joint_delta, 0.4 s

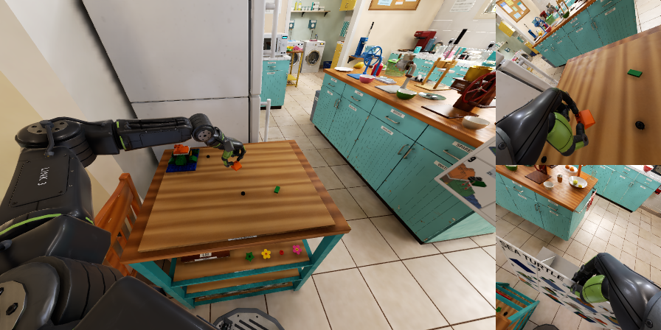R joints 133 52 -86 45 -104 113 -129, 477 -504 1290, 7 41 -91, 54 -78 -32, 0, tips 16 41 125, 22 54 126, 4 54 125, -13 52 121, -27 52 109. L joints 101 63 -108 101 80 -45 22, 540 282 926, 1 0 -100, -93 36 -1, 11, tips 18 -29 106, 18 -64 108, 7 -45 62, -10 -43 56, -22 -41 51. Torso joints 383. Base. Head 24 41. Camera 100 33 1360, 69 30 -66, 40 -92 0

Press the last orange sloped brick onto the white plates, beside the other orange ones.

R503495499491499501496501t502519492i498487495m500497499r500498499l500500500 L547556472450475461569489t500496498i501505498m500500500r500500500l501501501 T498 B500500500
